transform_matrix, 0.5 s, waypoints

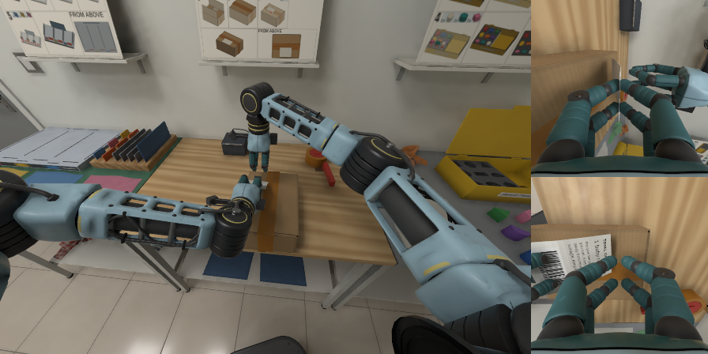R 588 -119 178, 0 -1 -100, 94 -34 0, 4, tips 19 -10 131, 19 10 131, -19 10 131, -19 -10 131. L 497 -75 182, 84 -33 -42, 39 -15 91, 0, tips 19 6 130, 19 -5 130, -19 -6 129, -19 5 130. Base. Head -14 43. Camera 135 -21 562, 71 -18 -68, -25 -97 0
right matrix: 0.343 0.940 -0.002 0.588 0.939 -0.343 -0.009 -0.119 -0.009 0.001 -1.000 0.178; gripper: 0.004; thumb: 0.019 -0.010 0.131; index: 0.019 0.010 0.131; middle: -0.019 0.010 0.131; ring: -0.019 -0.010 0.131
left matrix: 0.368 0.394 0.842 0.497 0.930 -0.154 -0.334 -0.075 -0.002 0.906 -0.423 0.182; gripper: 0.000; thumb: 0.019 0.006 0.130; index: 0.019 -0.005 0.130; middle: -0.019 -0.006 0.129; ring: -0.019 0.005 0.130
base: 0.000 0.000 0.000
head: -0.249 0.749

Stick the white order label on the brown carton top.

right matrix: 0.371 0.929 -0.002 0.590 0.929 -0.371 0.002 -0.114 0.002 -0.003 -1.000 0.176; gripper: 0.005; thumb: 0.019 -0.011 0.131; ring: -0.019 -0.011 0.131
left matrix: 0.369 0.394 0.842 0.497 0.929 -0.154 -0.336 -0.077 -0.003 0.906 -0.423 0.182; thumb: 0.019 -0.008 0.124; index: 0.019 0.015 0.119; middle: -0.019 0.012 0.120; ring: -0.019 -0.012 0.120
